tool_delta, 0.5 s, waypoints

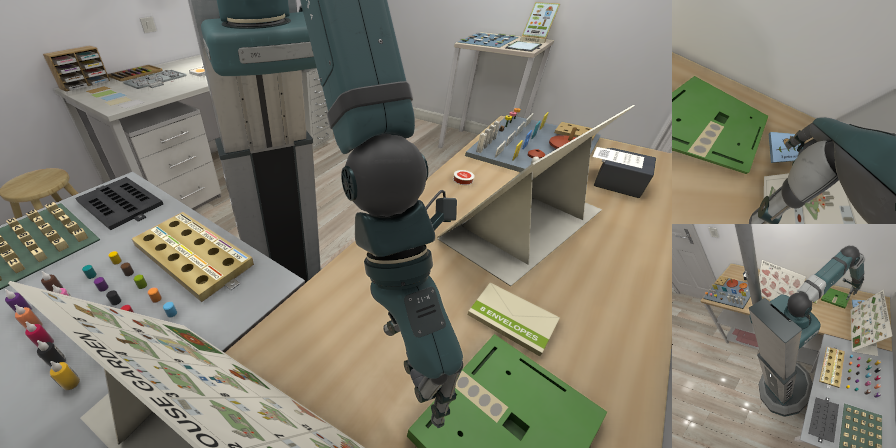R 83 393 221, -7 99 15, 37 17 -92, 67, tips 15 -9 124, 15 102 125, 6 44 74. Base. Camera 1357, -1 62 79, 100 2 0

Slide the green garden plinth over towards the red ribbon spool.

R626535604479484463501t500500500i500500500m500500501 B500500500
